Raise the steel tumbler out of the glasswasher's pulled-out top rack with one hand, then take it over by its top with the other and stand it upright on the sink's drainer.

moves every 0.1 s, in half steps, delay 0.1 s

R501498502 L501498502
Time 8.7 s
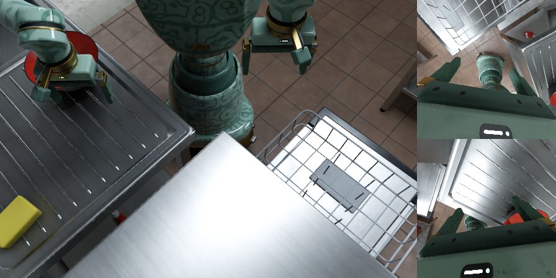C563 R426668361500600500400500500110e376629412 L532653367501600500400501501110e588613408

E511496
E536485
E568471
E591461
E595460
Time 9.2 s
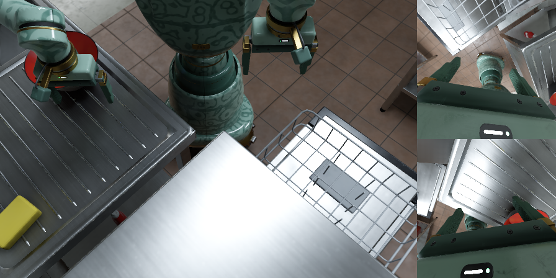C563 R426668361500600500400500500110e376629412 L532653367501600500400501501110e588613408

E576468
hold
hold
hold
hold
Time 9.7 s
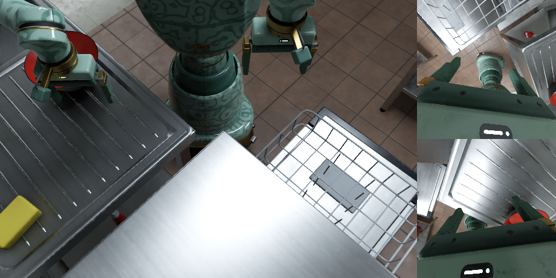C563 R426668361500600500400500500110e376629412 L532653367501600500400501501110e588613408

hold
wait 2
R508500500498498500500 L504506490498500500496
R520500499494494498500 L509516474496502502487
R540500500490490496500 L518530451492504504500
R554500498486488493500 L525540433490504504489
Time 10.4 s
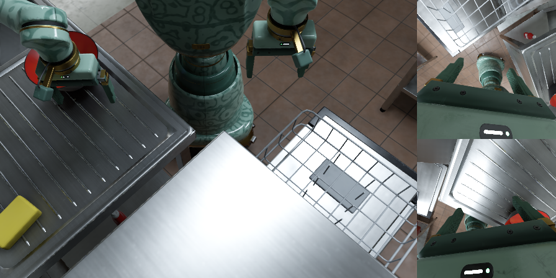C563 R428668361501600497400501497110e377630411 L533655363500600498400500502097e589617407

R562500498482486493500 L529546421488506506500
R566498499482484493500 L531548417488506506490
R568498499482484493500 L531548415486506505500
R568498497482484491500 L531548415486506505489
R566500499482484491500 L531548415486506505500
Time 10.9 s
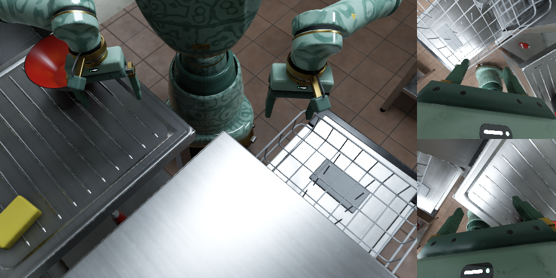C563 R444668360507598484401505485110e380631407 L540666344495599490400496506076e590628402

R566500499482484491500 L531548415486506505490
R568500499482482493500 L531550415484506503500
R568498499480482493500 L531548415484504503489
R566498499480484491500e527524477 L531548415484504505500
R566496499482484491500 L529548415486506505491
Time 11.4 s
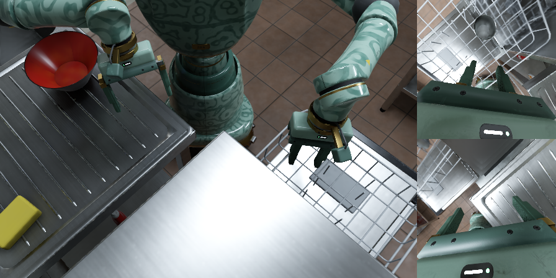C563 R462668360517594470405508468110e387634402 L548680322490597479401493512044e586640396

R566498499484484493500 L527546417486506505500
R562498500484486493500 L527542423486504503496
R546498502486490493500 L522532443488504502500
R528498501490492496500 L513520463492502502500
R512498500 L505506480
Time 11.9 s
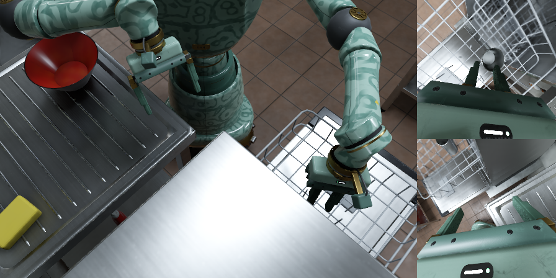C563 R478667359527587460411508456110e394639397 L556691302485594470402490518031e572648390

L500500492496500500500
R500498502
hold
hold
hold
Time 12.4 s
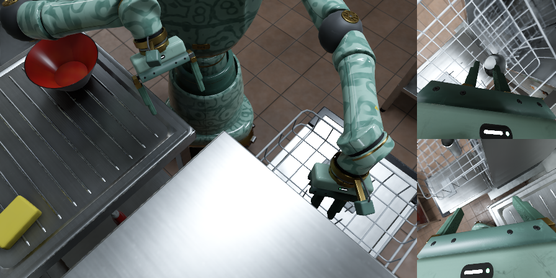C563 R479667359529586459412508454110e395639396 L556692299484593468402490519031e569648389

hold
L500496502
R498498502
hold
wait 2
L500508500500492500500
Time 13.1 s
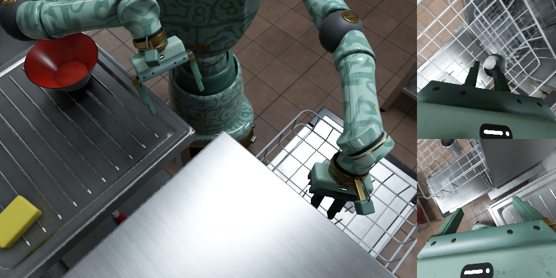C563 R479667359529586459412508454110e395639396 L556692299484593468402490518031e569648389

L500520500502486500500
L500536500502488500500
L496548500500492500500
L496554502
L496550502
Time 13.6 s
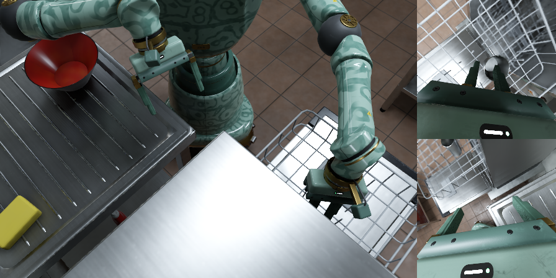C563 R479667359529586459412508454110e395639396 L556701299487594467401490510031e570653389

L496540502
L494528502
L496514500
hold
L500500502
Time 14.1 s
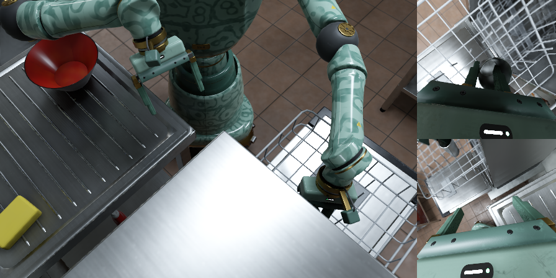C563 R479667359529586459412508454110e395639396 L555709299487594467401490510031e570657389

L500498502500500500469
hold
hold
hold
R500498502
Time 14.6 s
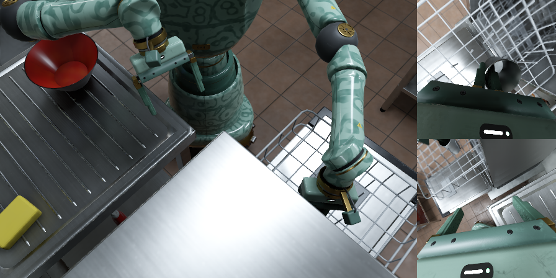C563 R479667359529587459412508454110e395639396 L556709299487594467401490509007e570656389

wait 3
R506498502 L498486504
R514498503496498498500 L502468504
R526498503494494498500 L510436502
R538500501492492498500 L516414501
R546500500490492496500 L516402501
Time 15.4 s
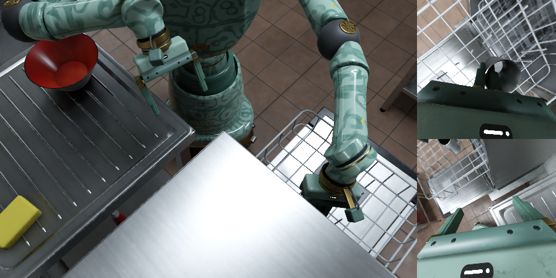C563 R482667359531585458413508452110e396640396 L556703299487594467401490510007e570654389

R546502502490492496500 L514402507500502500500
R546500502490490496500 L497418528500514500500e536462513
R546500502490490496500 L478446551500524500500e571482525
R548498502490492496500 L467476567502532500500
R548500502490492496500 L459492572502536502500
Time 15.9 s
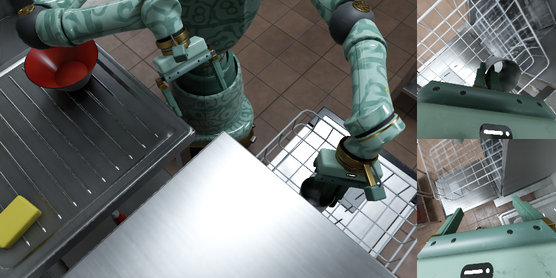C563 R495668359538580453418506444110e406643392 L556680306484593468403491521007e581644393

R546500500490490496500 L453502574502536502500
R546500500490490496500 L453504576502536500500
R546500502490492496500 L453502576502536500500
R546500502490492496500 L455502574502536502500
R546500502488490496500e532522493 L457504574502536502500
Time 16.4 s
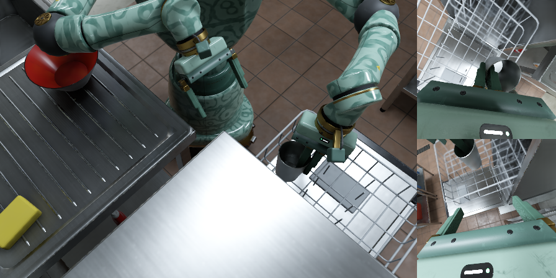C563 R507668359544575450422504438110e412645390 L545680323476594474413490548007e591647399

R546500502488490496500 L457504574500536500500
R546500502490492496500 L455502572500534500500
R542498502492492496500 L459502566502532500500
R530500501494494498500 L470502553502524502500
R520500501494496498500 L479502535502516502500
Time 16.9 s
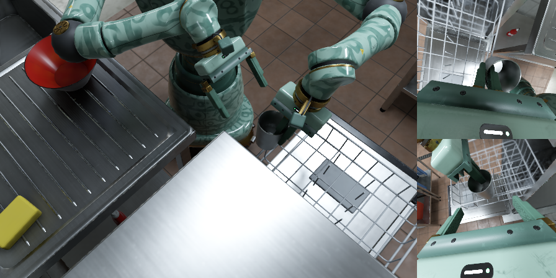C563 R520668359551568448428501431110e422650388 L534681342469594484433491574007e598649403

L489502518502508500500
R502498502 L496500506
R500498502
hold
hold
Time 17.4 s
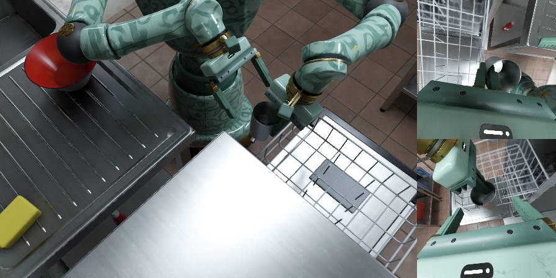C563 R521668359552567447428500430110e423650388 L532681345468594486437490577007e598649403

hold
R510504494496500506493
R525512483493500514482
R537524471491500516500
R539532468491500514496
R529530471
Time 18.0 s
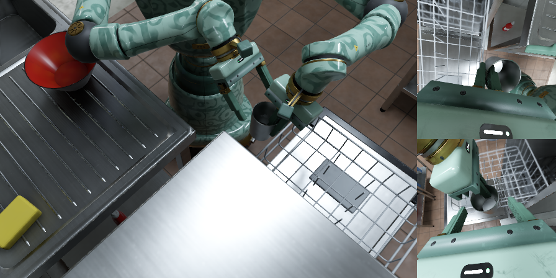C563 R527672354546568444429490430088e432650388 L532681345468594486437490577007e598649403

R517524479
R508512490
hold
R500498502
R498500502500500500460
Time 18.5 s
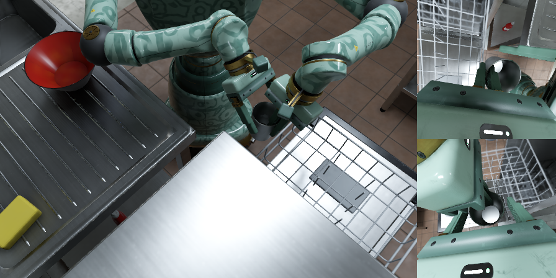C563 R531676351545568443429488430088e435652388 L532681345468594486437490577007e598649403

R500500502500500500460
R500500502500500500460
R500498502500500500490
R500498500500500500490
R500498500500500500490
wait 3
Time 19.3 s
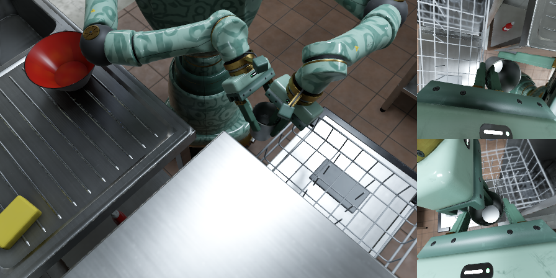C563 R531676351545569443429488430069e435652388 L532681345468594486437490577007e598649403

hold
hold
L500500502500500500524
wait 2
L500498502
L500494502
L504470502
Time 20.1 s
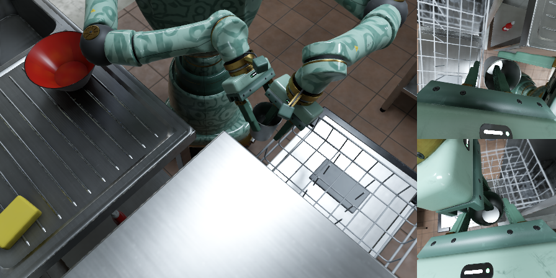C563 R531676351545569443429488430069e435652388 L532681345468594486437489577031e598649403

R498498502 L512442500
R486498501498506500500 L528420501
R470500503498512500500 L546414500
R444504502500520498500 L560438500
R422506501500528498500 L562470500
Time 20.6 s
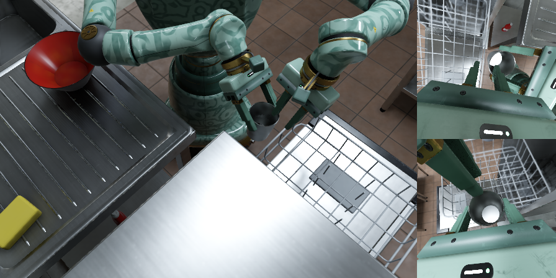C563 R526676351542568440425488435069e431652388 L539664345467593486437490577031e599640406

R406508500500534498500 L540490500
R402506500500536498500 L514496501
R400506500500538496500
R400506500500538496500
R400506502500538498500
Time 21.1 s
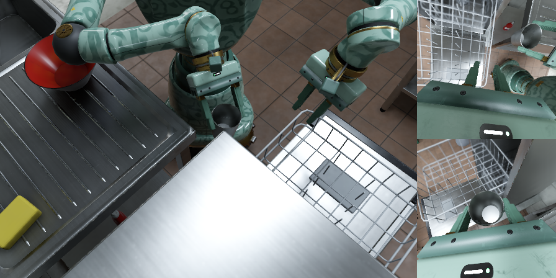C563 R505678351526567430410491458069e418651388 L546662345467594486437489577031e601639407

R400506502500536498500
R398508504500538498500
R398508504498538496500
R400506504498538496500
R400506504500538498500
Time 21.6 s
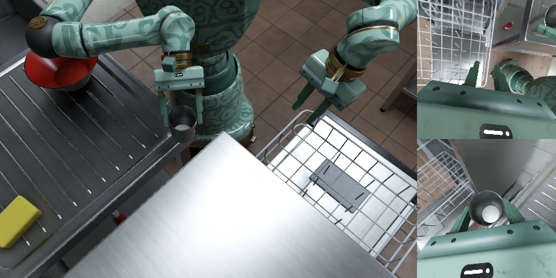C563 R478681351504566425401494489069e404648392 L546662345468594486437489577031e601639407

R398508504500538498500
R400508504500538498500
R400508506500538496500
R400506506500538496500
R398510506500538498500
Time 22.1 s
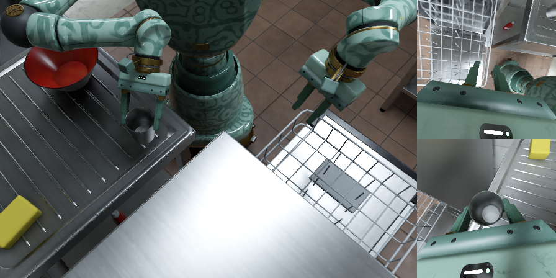C563 R452683352481566428403497523069e390645398 L546662345468594486437489577031e601639407

R404516506500536498500
R420530507500530498500
R442544506500522498500
R468552503500512500500
R486548501
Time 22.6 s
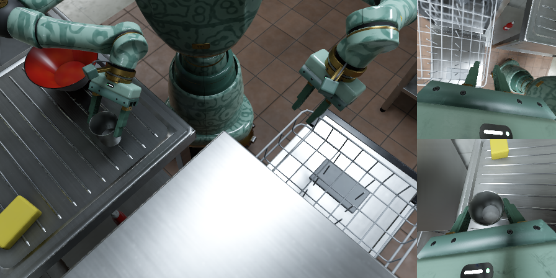C563 R429691353462567436414499550069e380648405 L546662345468594486437489577031e601639407

R496534502500502500500
R500520502
hold
R500508502
hold
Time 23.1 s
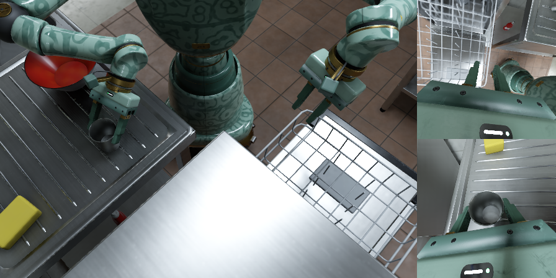C563 R428697353461566436414500552069e380650405 L546662345468594486437490577031e601639407

hold
R502508502502498500528
hold
hold
hold
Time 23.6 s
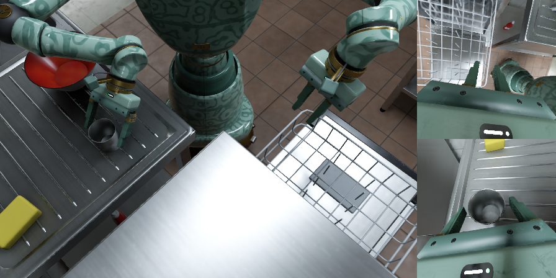C563 R428698353462567436414500551097e379651405 L546662345468594486437489577031e601640407

R500494502
R502482506
R506466510500500500506
R509446516
R513432521500500500506
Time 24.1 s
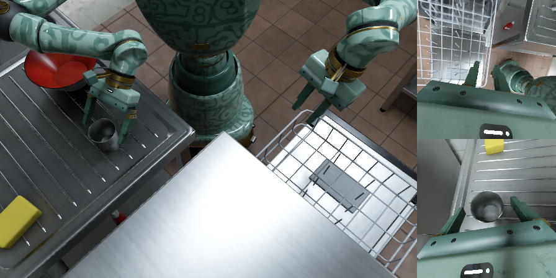C563 R429691355462567436414500551103e380646405 L546662345468594486437489577031e601639407

R513424521
R513426521
R511438518
R507456514
R504476506
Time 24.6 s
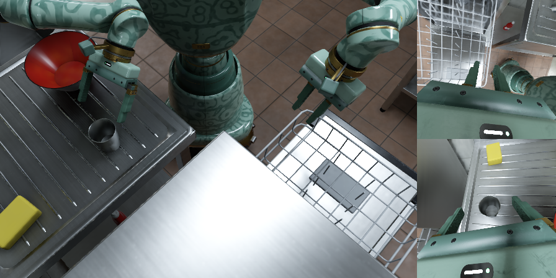C563 R432676359462567436414499551108e381634406 L546662345468594486437489577031e601639407

hold
hold
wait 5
R502498502
hold
hold
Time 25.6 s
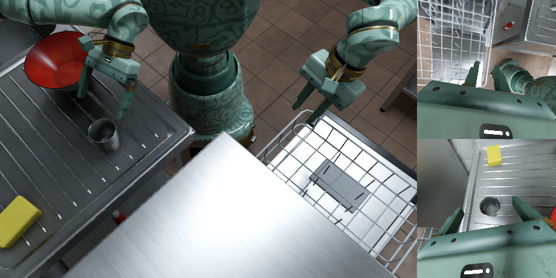C563 R433674360462567436414499551108e382631406 L546662345468594486437489577031e601639407

hold
hold
hold
hold
hold
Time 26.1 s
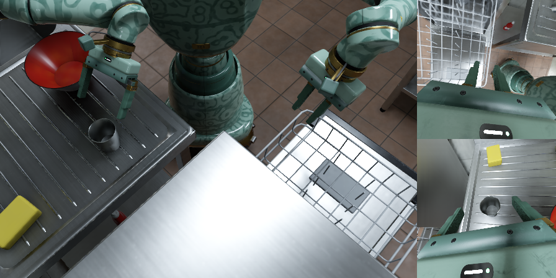C563 R433674360462567436414499551108e382631406 L546662345468594486437489577031e601639407

hold
hold
hold
hold
hold
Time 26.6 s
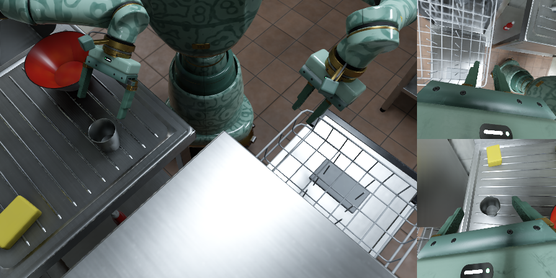C563 R433674360462567436414499551108e382631406 L546662345468594486437489577031e601639407

done
